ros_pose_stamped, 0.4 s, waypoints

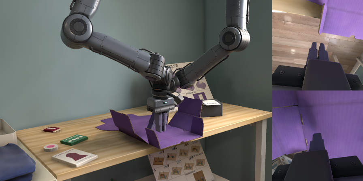R 194 81 40, -11 48 -87, 39 -78 -49, 0. L -14 104 96, 7 2 -100, 33 -95 1, 8. Base. Camera -1104 466 450, 96 -24 -17, -25 -97 -4
right_pose: {position: {x: 0.1942, y: 0.0805, z: 0.0401}, orientation: {x: -0.944, y: -0.205, z: 0.003, w: 0.257}}
right_gripper: {position: 0.0000}
left_pose: {position: {x: -0.0138, y: 0.1043, z: 0.0965}, orientation: {x: -0.986, y: -0.166, z: -0.036, w: 0.003}}
left_gripper: {position: 0.0078}
base: {forward: 0.0000, left: 0.0000, turn_left: 0.000}

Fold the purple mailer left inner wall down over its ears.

right_pose: {position: {x: 0.1958, y: 0.0823, z: 0.0094}, orientation: {x: -0.945, y: -0.205, z: 0.003, w: 0.257}}
left_pose: {position: {x: -0.0117, y: 0.1051, z: 0.0923}, orientation: {x: -0.985, y: -0.169, z: -0.036, w: 0.004}}
left_gripper: {position: 0.0000}
